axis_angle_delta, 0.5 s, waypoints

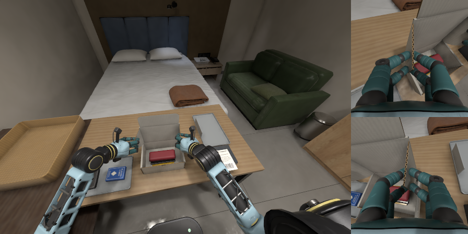R 472 -103 955, 80 23 -55, 12 -97 -23, 0, tips 18 -8 132, 19 5 130, -19 6 130, -19 -6 131. L 485 123 959, 62 -47 -63, -50 -85 15, 0, tips 18 8 130, 19 -4 129, -19 -7 130, -19 5 130. Base. Camera 133 -14 1458, 70 -13 -70, -18 -98 0

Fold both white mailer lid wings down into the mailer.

right position: -2.9 -0.1 -2.8; rotation: -0.02 -1.00 0.07 20.6; thumb: 0.0 2.5 -1.5; index: 0.0 -3.1 -2.2; middle: 0.0 -3.3 -2.4; ring: 0.0 3.2 -2.4
left position: -0.6 -2.0 0.0; rotation: -0.22 0.03 0.97 17.5; thumb: 0.0 -2.4 -1.3; index: 0.0 2.7 -1.9; middle: 0.0 3.3 -2.4; ring: 0.0 -3.1 -2.2
base: 0.0 0.0 0.0
